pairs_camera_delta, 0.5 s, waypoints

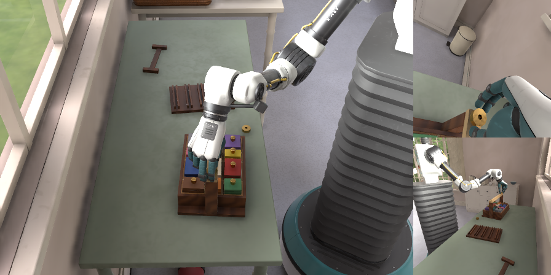R 13 82 1132, -1 71 71, -34 66 -67, 29, tips 15 25 124, 24 69 126, 6 69 126, -10 41 65, -21 39 59. Base. Camera 1030, 0 -71 -70

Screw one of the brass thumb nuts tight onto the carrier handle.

position x=+0 y=+0 z=-1 rotation rx=-0.3 ry=-34.3 rz=-34.9 grip=-11 thumb thumb_x=+0 thumb_y=+5 thumb_z=+0 index index_x=+0 index_y=-6 index_z=+0 middle middle_x=+0 middle_y=-6 middle_z=+0 ring ring_x=+0 ring_y=+0 ring_z=+1 little little_x=+0 little_y=+0 little_z=+1 | base forward=+0 left=+0 turn_left=+0.0
